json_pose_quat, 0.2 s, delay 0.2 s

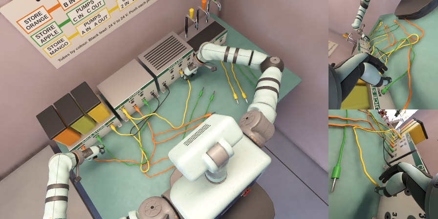R 507 -299 70, 11 -3 -99, 28 96 0, 20, tips 12 23 104, 18 55 105, 4 56 105. L 453 302 148, 12 -1 -99, 0 100 -1, 20, tips 12 -23 105, 18 -55 105, 3 -56 105. Base. Camera 47 120 1104, 36 -17 -92, -64 -76 -10
{"right": {"position": [0.507, -0.299, 0.070], "rotation": [0.055, 0.144, 0.988, -0.006], "gripper": 0.020, "thumb": [0.012, 0.023, 0.104], "index": [0.018, 0.055, 0.105], "middle": [0.004, 0.056, 0.105]}, "left": {"position": [0.453, 0.302, 0.148], "rotation": [0.061, 0.002, 0.998, -0.003], "gripper": 0.020, "thumb": [0.012, -0.023, 0.105], "index": [0.018, -0.055, 0.105], "middle": [0.003, -0.056, 0.105]}, "base": [0.000, 0.000, 0.000]}

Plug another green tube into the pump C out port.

{"right": {"position": [0.473, -0.298, 0.062], "rotation": [0.049, 0.287, 0.957, -0.009], "thumb": [0.012, 0.022, 0.104]}}
